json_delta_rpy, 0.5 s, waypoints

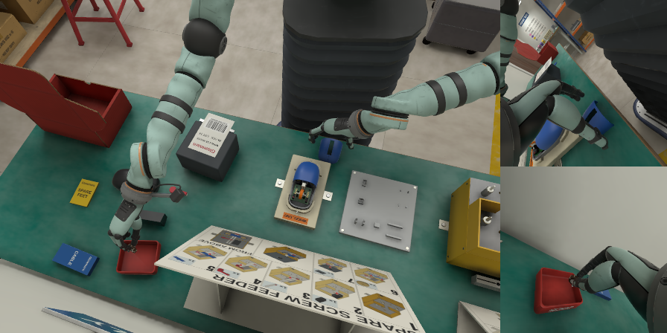R 588 -462 73, 34 -7 -94, 79 -52 32, 0, tips 13 32 105, 13 48 105, 5 37 55. L 278 -20 39, 0 1 -100, 21 98 1, 81, tips 13 9 104, 17 -85 105, 4 -86 105. Base. Camera 760 -132 821, -45 -10 -89, -10 99 -7

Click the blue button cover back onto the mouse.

{"right": {"position": {"x": 0.2, "y": 0.0, "z": -0.2}, "thumb": {"thumb_x": 0.8, "thumb_y": 6.4, "thumb_z": -1.9}, "index": {"index_x": 1.0, "index_y": -6.3, "index_z": -2.0}, "middle": {"middle_x": -0.1, "middle_y": 0.0, "middle_z": -0.2}}, "left": {"position": {"x": -0.3, "y": 0.0, "z": -23.8}, "rotation": {"roll": 0.2, "pitch": -0.3, "yaw": -0.1}, "grip": 0.83, "thumb": {"thumb_x": -0.1, "thumb_y": -6.9, "thumb_z": 0.8}, "index": {"index_x": -0.1, "index_y": 9.6, "index_z": 0.0}, "middle": {"middle_x": 0.0, "middle_y": 9.6, "middle_z": 0.0}}, "base": {"forward": 0.5, "left": -0.2, "turn_left": 0.0}}
